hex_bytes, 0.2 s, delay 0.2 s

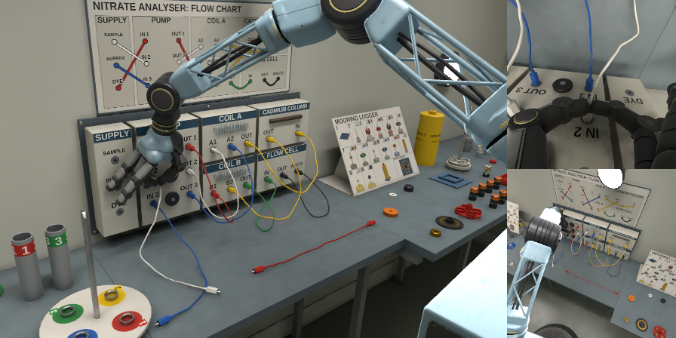R -250 465 1043, -20 95 23, -75 0 -66, 0, tips 0 -15 158, 30 115 165, 0 8 159, -30 115 165. Base. Camera 652, 1 37 93, 100 -3 0

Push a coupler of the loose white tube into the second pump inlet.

8147FD7FA800800800FFF8008157EF8007EF80C8007F07F4800800800800800800
